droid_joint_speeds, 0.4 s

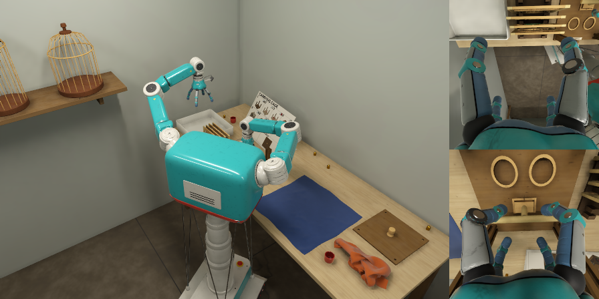R joints 93 17 -86 80 94 -77 67, 435 29 133, 1 1 -100, 97 23 1, 70, tips 0 -42 123, 42 0 123, 0 41 123, -41 0 123. L joints 104 73 -74 84 -70 108 -39, 471 351 413, 0 0 -100, 24 -97 0, 126, tips 0 73 123, 73 0 123, 0 -73 123, -73 0 123. Torso joints 467. Base. Camera -1057 -614 1353, 71 38 -59, 45 -89 -2

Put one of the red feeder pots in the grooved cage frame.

[0.01, 0.00, 0.01, 0.00, 0.01, -0.02, 0.01, 0.43, 0.000, 0.000, 0.000, 0.000, 0.000, 0.000, 0.000, 0.000, 0.000, 0.000, 0.000, 0.000, 0.00, 0.00, 0.00, 0.00, 0.00, 0.00, 0.00, 0.00, 0.000, 0.000, 0.000, 0.000, 0.000, 0.000, 0.000, 0.000, 0.000, 0.000, 0.000, 0.000, 0.000, 0.000, 0.000, 0.000]
